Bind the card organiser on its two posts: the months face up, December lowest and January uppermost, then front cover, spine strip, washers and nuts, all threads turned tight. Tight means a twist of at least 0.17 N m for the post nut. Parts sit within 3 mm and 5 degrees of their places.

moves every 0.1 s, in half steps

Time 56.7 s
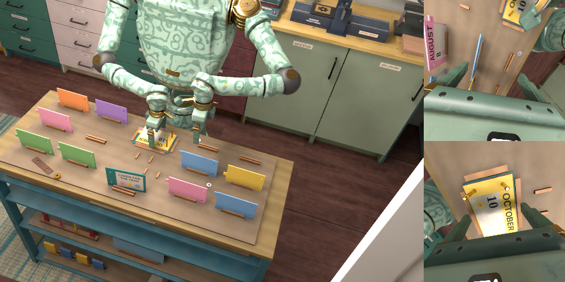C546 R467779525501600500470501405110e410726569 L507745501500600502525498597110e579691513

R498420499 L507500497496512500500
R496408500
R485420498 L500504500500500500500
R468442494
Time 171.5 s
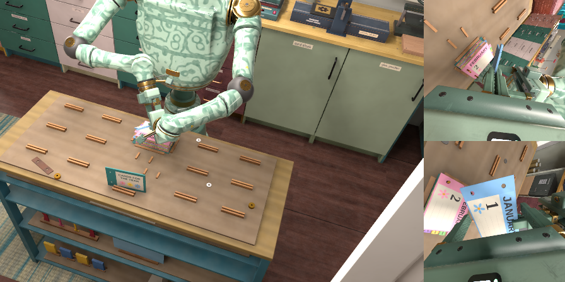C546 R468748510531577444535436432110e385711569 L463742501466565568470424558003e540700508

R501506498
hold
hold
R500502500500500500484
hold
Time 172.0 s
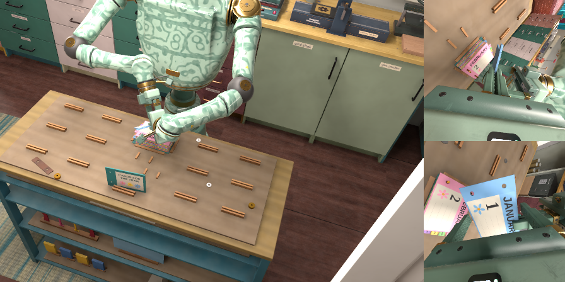C546 R468748509531577444535436432108e385711569 L463742501466565568470424558003e540700508

hold
hold
hold
hold
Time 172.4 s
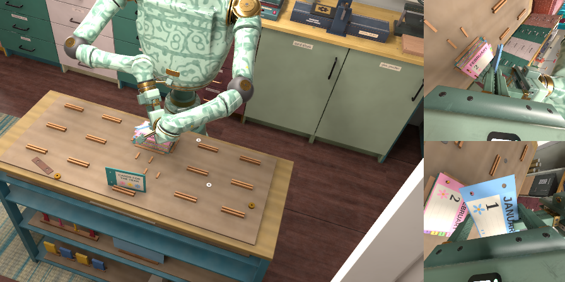C546 R468748509531577444535436432095e385711569 L463742501466565568470424558003e540700508

hold
hold
L500502500500500500521
hold
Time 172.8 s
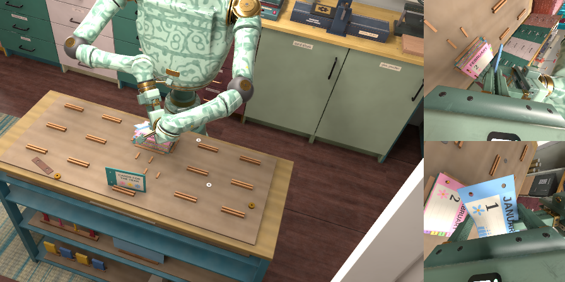C546 R468748509531577444535436432094e385711569 L463742501466565568470424558018e540700508

hold
hold
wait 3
L505492492
L511482479
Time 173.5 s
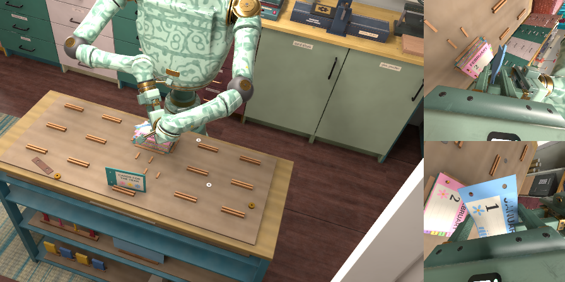C546 R468748509531577444535436432094e385711569 L463742501466565568471424558024e540700508

L516472470
L517468468
R499508506504506500500 L512478477
R495514511513514501500 L505490489
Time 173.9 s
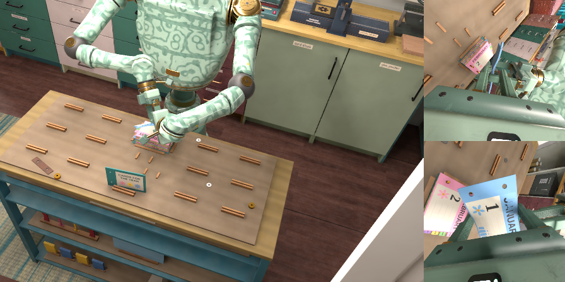C546 R468749510530577444534437430094e386711569 L466735494466565568470424558024e539695505

R492524516522524502500 L502498497
R490532524531534503500
R489540533540544504500 L504506505499496497500
R487546539546548505500 L509510508499492494500
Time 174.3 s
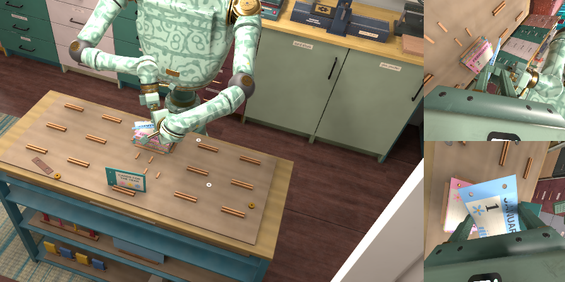C546 R466755515516589458515456412094e391714566 L467735494466565568469424557024e540695505

R486550541548550506500 L518516513496484488500
R489550540546550505500 L524522522494476482500
R491546537542544505500 L531526529495470478500
R493540531535536505500 L535530531495466474500
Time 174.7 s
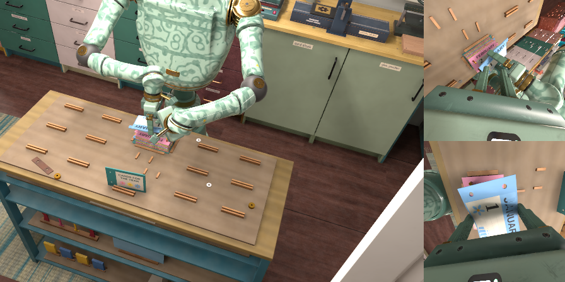C546 R463766523502599488482489402094e398715563 L472739498463572559451431553024e553697507

R495530520524524503500 L539532532494464472500
R497522512513514501500 L539532532494464472500
R499514506 L538532533494466472500
L536528529494470475500
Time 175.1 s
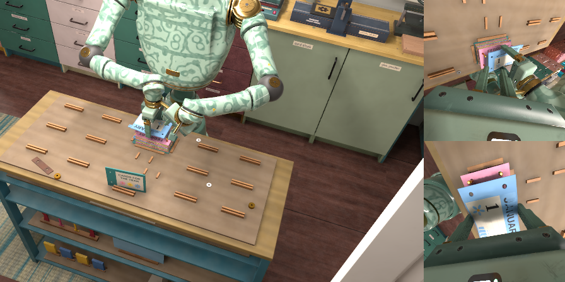C546 R462770526500600500469500405094e400716562 L479745504465581546427445541024e566697510

R500504500500500500500 L528522522496476481500
R500502500 L521518515497482486500
L513512510498488492500
L506506506
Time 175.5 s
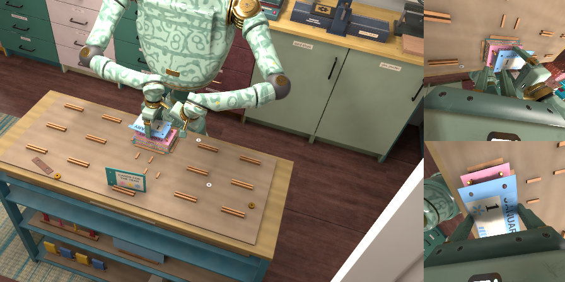C546 R463771526500600500469500405094e400716562 L485750509468587538415456529024e572696511

hold
hold
hold
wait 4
R506504499
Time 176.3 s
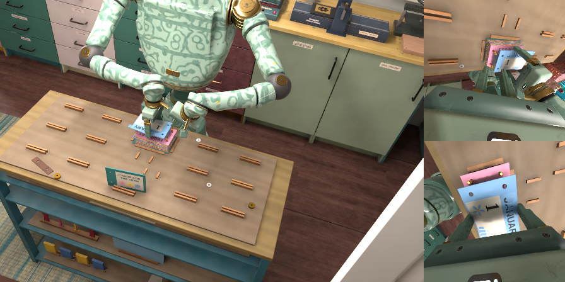C546 R462771526500600500469500405094e400716562 L485750509469587537414457528024e572696511

R511504497
R519504496
R520506494500498500500
R514506497
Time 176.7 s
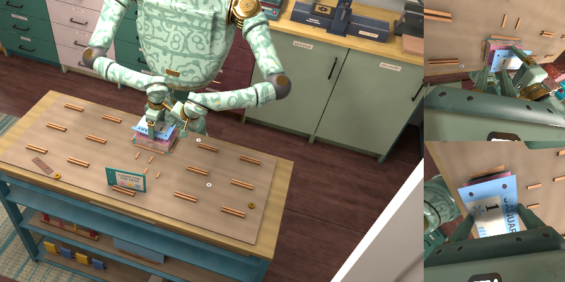C546 R466771525500600500470500405094e404716561 L485750509469587537414457528024e572696511

R506506499
R503510499
R500512500
R499512502
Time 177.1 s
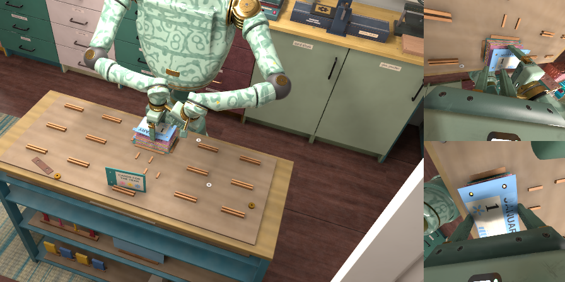C546 R467773525500600500470500405094e405717561 L485750509469587537414457528024e572696511

R499512502
hold
hold
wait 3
R500504500
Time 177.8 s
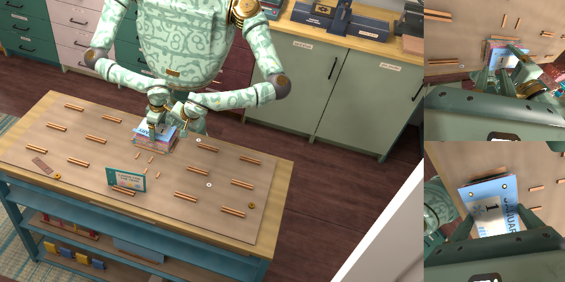C546 R467774525500600500470500405094e405717561 L485750509469587537414457528024e572696511

R500506500
R502508501
R502508501500500500516
hold
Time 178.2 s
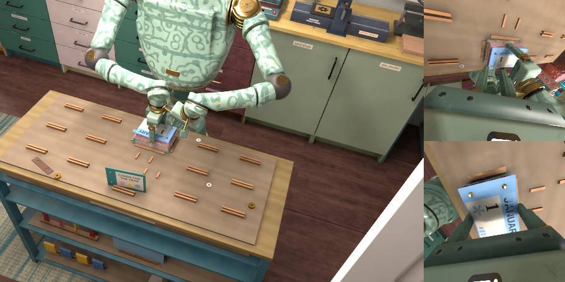C546 R467775525500600500470500405109e405718562 L485750509469587537414457528024e572696511

hold
hold
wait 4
R500500500
R500490500
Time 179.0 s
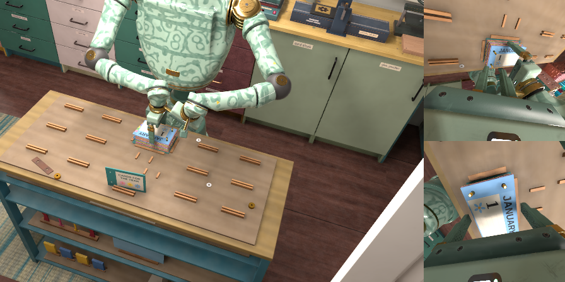C546 R467775525500600500470500405110e405718562 L485750509469587537414457528024e572696511

R499478502
R499470502
R500466500
R500470500
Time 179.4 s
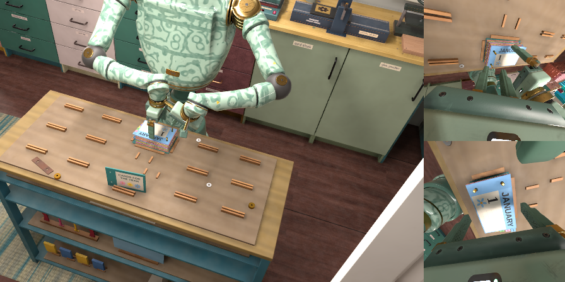C546 R467768525500600500470500405110e404715559 L485750509469587537414457528024e572696511

R500478500
R500488500
hold
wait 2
L499500502
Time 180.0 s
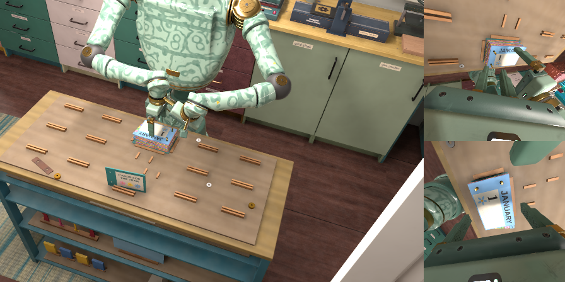C546 R467765525500600500470500405110e403713558 L485750509469587537414457528024e572696511

R500500500e497500493 Le500500496
Re495504490 Le501504494
Re494506487 Le503508492
Re493508484 Le504510490
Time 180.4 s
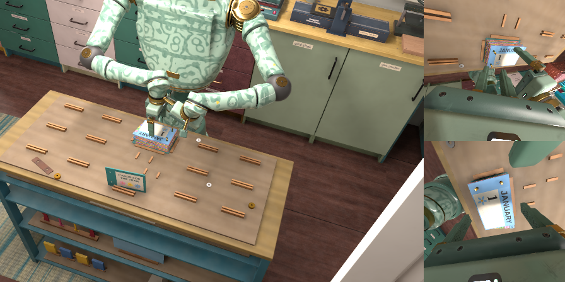C546 R467765525500600500470500405110e402714557 L485750509469587537414457528024e572697510

Re491510480 L500500500e502514489
Re490510478 Le503516488
R500500500e491510476 Le503516488
Re491510476 Le502516485
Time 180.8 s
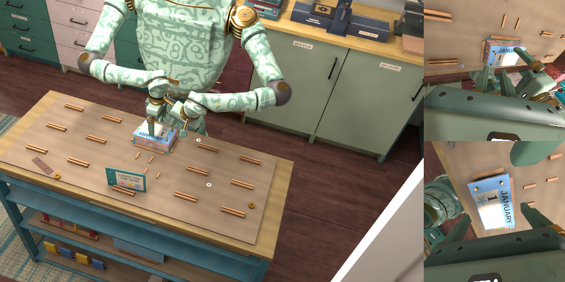C546 R467765525500600500470500405110e401717552 L485750509469587537414457528024e573701508

Re493508474 Le502518485
R502502501e493508474 Le501518487
Re493506477 Le501516487
R500502500e494504480 L499502502e500514488
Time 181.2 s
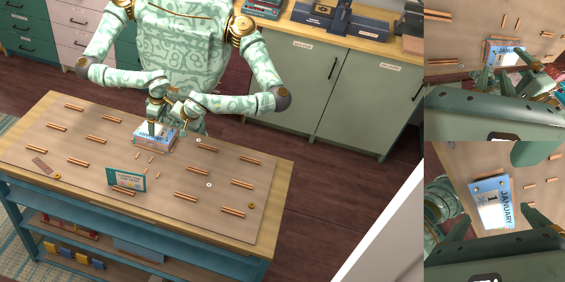C546 R467765525500600500470500405110e399720547 L485750509469587537414457528024e574706505

Re494502482 Le499510490
R502504501501500498500e495502485 Le499508490
Re497500489
hold
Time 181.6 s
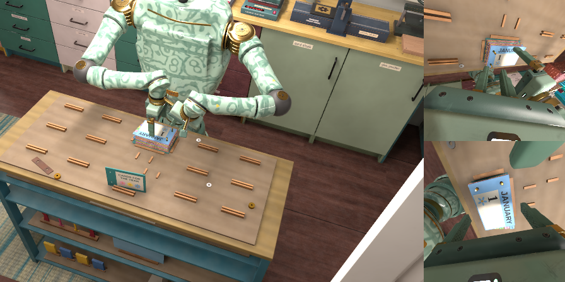C546 R467765525501600501470501405110e398721544 L485750509469587537414457528024e574708504

hold
L501504503
hold
hold
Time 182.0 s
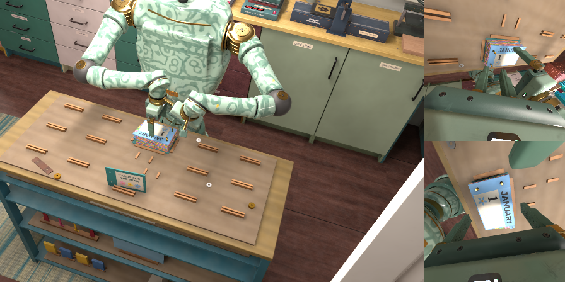C546 R467765525501600501470501405110e398721544 L485750509469587537414457528024e574708504

hold
B500496503
B499486511
B498473521
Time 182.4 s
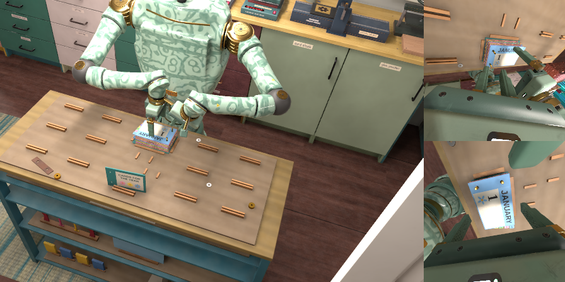C546 R466765525500600501472501404110e397721544 L485750510468587537414457527024e573708506

B498462529
B497454535
B497452537
B498455535
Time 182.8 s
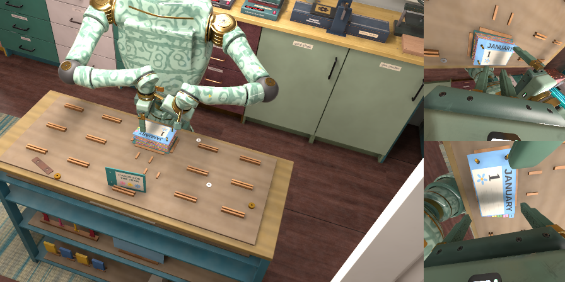C546 R455765531501600501483501402110e386721542 L475750518464587533411457517024e565708521

R500502500 B498463529
B498473521
B499485511
L504502500500500500500
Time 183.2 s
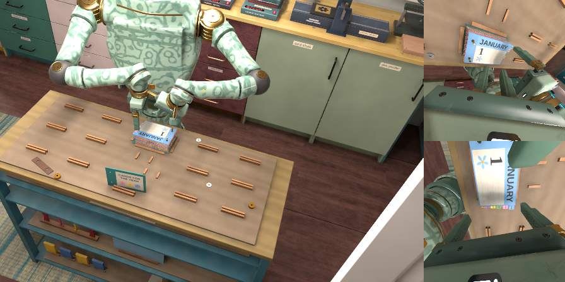C546 R449765533501600501488501401110e378721539 L470750521463588531410457512024e558708531

hold
hold
hold
L497502501
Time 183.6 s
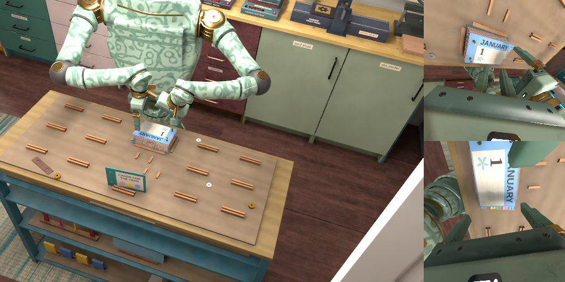C546 R449765532500600501488501401110e378721539 L470750520463587531410457512024e559708531

hold
hold
hold
hold
R493498493498500492460 L498502499500498500512
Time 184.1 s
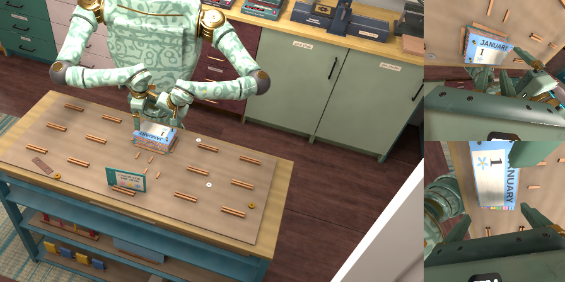C546 R449765532500600501488501401110e378721539 L470750520463587531410457512024e558708531

R483490482497500482460 L495502492499494497500
R470482469497500467460 L487504475500482493500
R457474456495500455470 L478506456503466488500
R444464442494498442500e409554582 L466508434503450483500
